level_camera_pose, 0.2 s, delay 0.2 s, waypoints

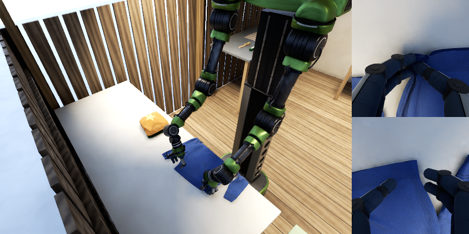R -45 1081 794, -6 100 -3, -62 -1 79, 40, tips 0 -29 145, 12 28 147, -12 28 147. L 127 1117 627, -2 100 -4, -66 1 75, 0, tips 0 13 144, 12 -1 147, -12 -2 145. Base. Camera 1134, -4 66 75, 100 5 0
R489770448494600497438499579040t500500500i500500500m500500500 L532779407498600496434501575000t500500500i500500500m500500500 B500500500

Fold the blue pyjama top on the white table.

R488775448494600497439499579040 L532780407498600496434502575000t500478489i500519489m500516491
